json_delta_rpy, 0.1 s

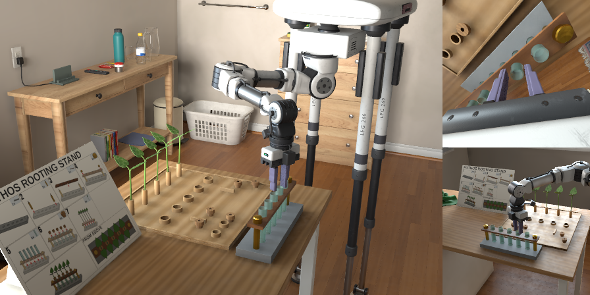R 729 97 131, 1 1 -100, -94 35 0, 31. Base. Camera 2021 689 775, -80 -49 -35, -53 85 2

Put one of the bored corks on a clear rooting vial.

{"arm": {"position": {"x": 3.3, "y": -5.1, "z": 3.9}, "rotation": {"roll": -0.4, "pitch": 0.2, "yaw": 3.7}, "grip": 0.33}}
